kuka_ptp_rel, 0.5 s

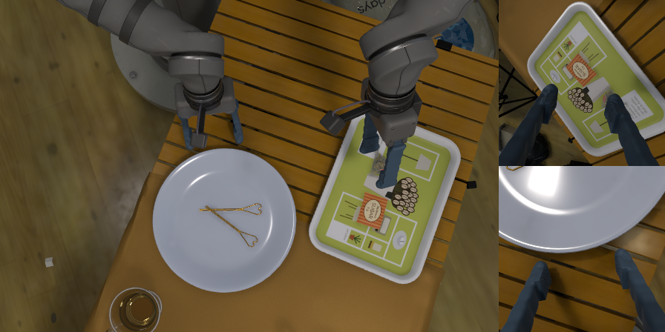R joints 25 -1 -63 61 30 -77 81, 466 40 33, 27 0 -96, 0 -100 0, 81. L joints 48 48 -85 88 49 -60 -5, 572 317 154, 44 6 -90, -89 -12 -44, 60. Camera 686 86 959, -16 2 -99, 12 99 0

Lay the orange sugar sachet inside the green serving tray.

R: PTP_REL {A1 0.89, A2 -0.56, A3 0.17, A4 -1.69, A5 0.32, A6 0.89, A7 -0.89}
L: PTP_REL {A1 0.02, A2 0.04, A3 0.01, A4 0.06, A5 0.04, A6 -0.04, A7 0.00}
